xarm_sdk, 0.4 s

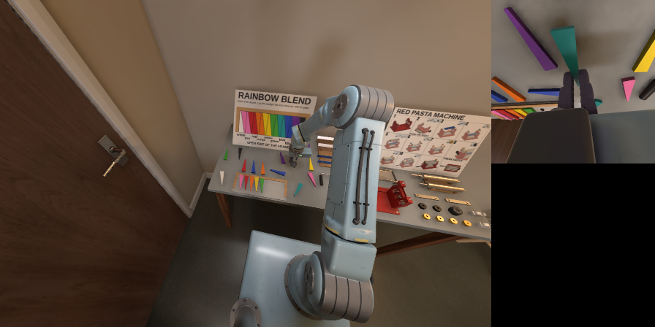R 583 76 38, 0 0 -100, 15 -99 0, 9. Camera 12 200 724, 58 13 -80, 22 -98 0
arm.set_servo_cartesian([582.5, 76.0, 37.9, 180.0, 0.1, 8.9])
arm.set_gripper_position(100)

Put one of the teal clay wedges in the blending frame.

arm.set_servo_cartesian([506.5, 119.6, 52.9, 180.0, 0.0, 8.0])
arm.set_gripper_position(0)
